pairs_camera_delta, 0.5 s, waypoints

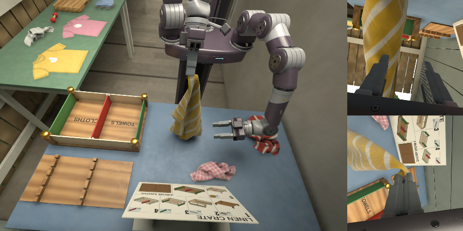R 56 -145 531, -9 93 36, -1 36 -93, 3. L 199 71 757, -96 10 26, -7 83 -55, 50. Base. Camera 1644, 6 -55 -83

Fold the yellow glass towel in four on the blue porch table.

R: position x=-1 y=-29 z=-70 rotation rx=-13.4 ry=-1.2 rz=-0.3 grip=+3 | L: position x=+0 y=+0 z=+0 | base forward=+0 left=+0 turn_left=+0.0
